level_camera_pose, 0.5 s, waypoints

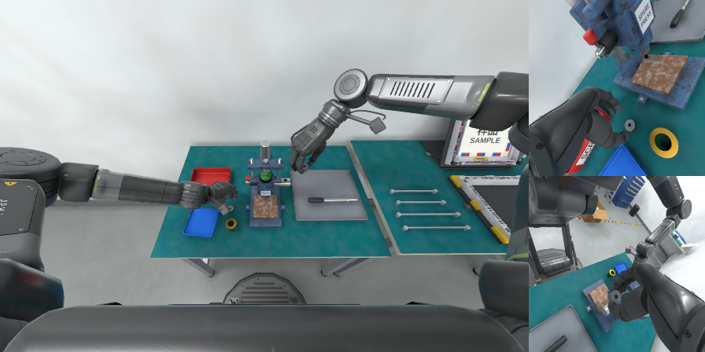R 119 396 339, 0 100 0, -88 0 -48, 19, tips 14 30 124, 24 62 125, 7 64 126, -10 43 56, -22 42 51. L -146 632 349, 0 100 -1, -50 0 -87, 41, tips 15 -19 125, 24 -75 125, 6 -75 125, -10 -40 66, -21 -39 59. Base. Head 0 52. Camera 1443, 0 79 61, 100 0 0
R530599335500600500412500452019t500500500i500500500m500500500r500500500l500500500 L464658337500600499450500413041t500500500i500500500m500500500r500500500l500500500 B500500500 E500500

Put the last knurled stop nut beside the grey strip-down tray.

R531625322500600500401500515004t502520494i498491497m499488495l501500500 Lt500499500i500501500r500500499
